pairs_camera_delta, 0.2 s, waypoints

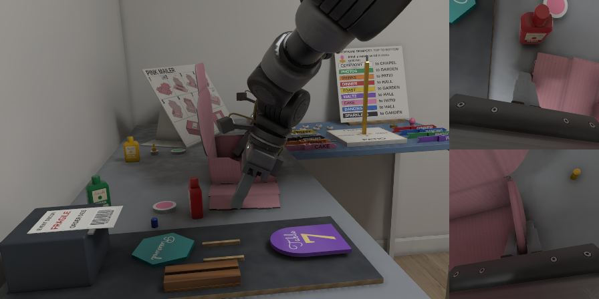R 38 1 1120, -57 79 23, 5 -25 97, 10. L 24 99 738, -39 89 25, 4 -25 97, 0. Base. Camera 305, -5 -97 -25

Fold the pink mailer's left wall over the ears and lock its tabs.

R: position x=+2 y=+8 z=+4 rotation rx=+0.1 ry=-1.0 rz=+1.9 grip=-1 | L: position x=-1 y=+0 z=+1 rotation rx=-0.1 ry=+0.0 rz=-0.1 | base forward=+0 left=+0 turn_left=+0.0
